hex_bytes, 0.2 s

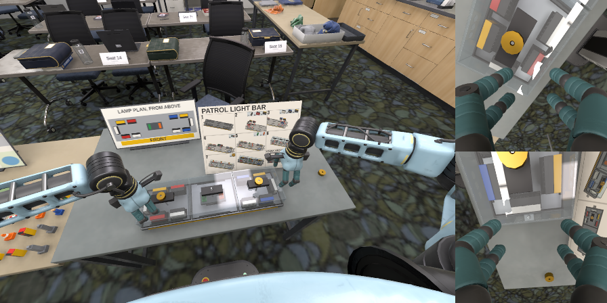R 211 555 321, 0 100 -1, -6 1 100, 72, tips 19 -44 131, 19 44 131, -19 43 131, -19 -43 131. L -259 535 186, 0 100 0, 65 0 -76, 43, tips 19 30 131, 19 -30 131, -19 -30 131, -19 29 131. Base. Camera 1531, 0 79 61, 100 0 0

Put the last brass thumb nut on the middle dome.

54786D86D7E47FF3015CB8008008008008008008008008008008008007FB80E7F98008008009BE800800800800800800800800800800800800800800800
